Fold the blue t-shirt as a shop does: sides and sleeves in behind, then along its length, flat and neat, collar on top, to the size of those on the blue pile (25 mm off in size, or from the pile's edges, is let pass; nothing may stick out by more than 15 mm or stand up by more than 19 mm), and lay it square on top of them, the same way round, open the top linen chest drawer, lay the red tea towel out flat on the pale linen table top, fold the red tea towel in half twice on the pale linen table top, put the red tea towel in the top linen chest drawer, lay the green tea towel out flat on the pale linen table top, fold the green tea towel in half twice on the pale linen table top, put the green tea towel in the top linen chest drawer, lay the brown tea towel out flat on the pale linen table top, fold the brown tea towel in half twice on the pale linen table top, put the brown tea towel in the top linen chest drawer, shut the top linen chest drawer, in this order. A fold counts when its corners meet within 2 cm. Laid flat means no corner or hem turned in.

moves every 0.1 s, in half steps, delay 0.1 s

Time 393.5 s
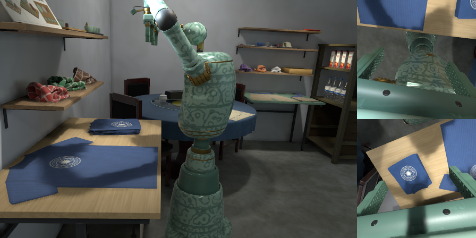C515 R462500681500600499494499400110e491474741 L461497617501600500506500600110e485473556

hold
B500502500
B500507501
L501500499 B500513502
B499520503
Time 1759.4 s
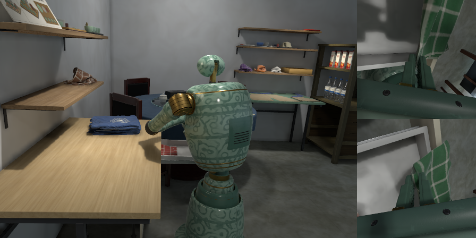C515 R541667750551586502586449503010e581595744 L543668699550587501587450503006e465623647

R480530498 L479530499
R479530499 L479532499
R480530498 L482530499
R482530499 L482530499
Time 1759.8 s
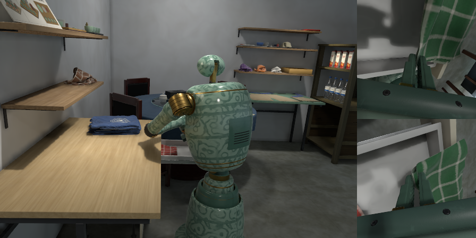C515 R537674750551586502586449503010e576600741 L539674699550587501587450503006e465626643

R482528499 L482528499
R482526499 L482526499
R482524499 L483524498
R482522499500500503500 L483522498
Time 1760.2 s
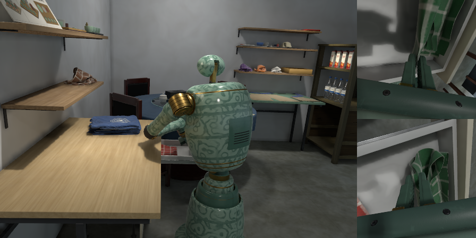C515 R533680750551586502586449503010e571605737 L535680699550587502587450503006e464628640

R483520498 L482520499501500501500
R483520498502500504500 L482518499500498503500
R482518499 L482518499
R482516499500500503500 L483518498500500503500
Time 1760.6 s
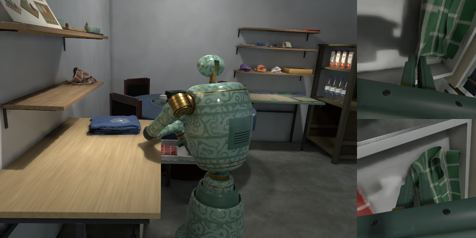C515 R529684750549587502587451503010e567607733 L531685699549587502587451504006e464629638

R482516499500500503500 L484516499
R484512499502500504500 L484512499500500503500
R484510499 L483510500500500503500
R484510499500500506500 L484510499502500504500
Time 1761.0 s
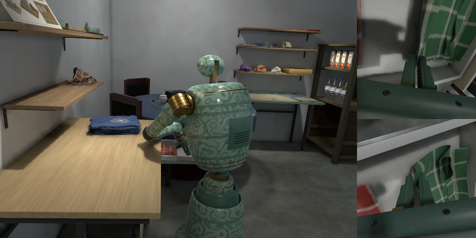C515 R525687750547588502588453503010e563609730 L527688699547588502588453503006e463629637

R483508500500500506500 L483508498500500506500
R484506499500500506500 L484506499499500507500
R484506499500500506500 L484506499499500507500
R484506499500500508500 L486506498500500506500
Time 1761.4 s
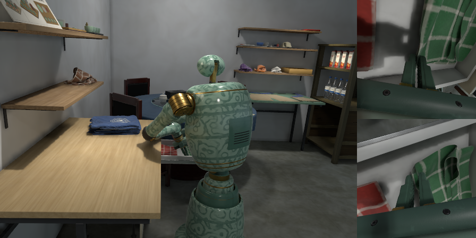C515 R522689750544590501590456503010e560610728 L524689698543590502590457503006e462628637

R484504499500500508500 L484504499500500506500
R486502500500500506500 L486502500500500506500
R486502498500500506500 L487502499500500506500
R487502499500500506500 L487502499500500506500
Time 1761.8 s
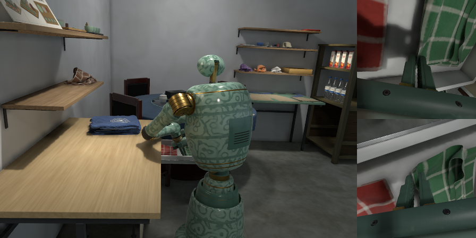C515 R519690749539592501592461503010e560610727 L521690698539592502592461503006e461628637

R489502500500500506500 L487502499500500506500
R487500499500500506500 L490502499499500504500
R489500497 L490500499499500504500
R493498499500500503500
